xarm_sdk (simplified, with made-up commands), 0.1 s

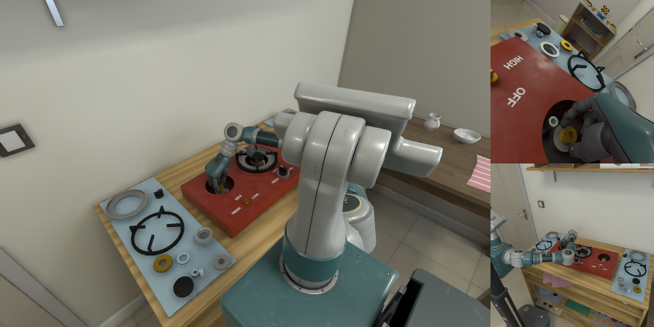R 555 -229 905, 0 2 -100, 6 100 2, 4, tips 1 33 125, 30 59 125, 6 45 70, -10 42 62, -22 40 56. Base. Camera -24 183 1558, 57 -55 -61, -71 -70 -4
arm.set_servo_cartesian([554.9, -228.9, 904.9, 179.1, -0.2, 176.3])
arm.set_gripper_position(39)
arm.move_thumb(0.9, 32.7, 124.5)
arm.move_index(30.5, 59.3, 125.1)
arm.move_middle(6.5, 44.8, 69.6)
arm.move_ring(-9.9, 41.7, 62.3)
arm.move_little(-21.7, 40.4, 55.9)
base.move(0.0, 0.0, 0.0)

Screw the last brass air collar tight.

arm.set_servo_cartesian([554.7, -228.8, 905.2, 179.1, -0.2, 176.4])
arm.set_gripper_position(0)
arm.move_thumb(11.0, 43.5, 123.0)
arm.move_index(23.9, 48.4, 121.6)
arm.move_middle(6.5, 44.8, 68.8)
arm.move_ring(-10.0, 41.7, 62.4)
arm.move_little(-21.2, 40.4, 55.5)
base.move(0.1, 0.0, 0.0)
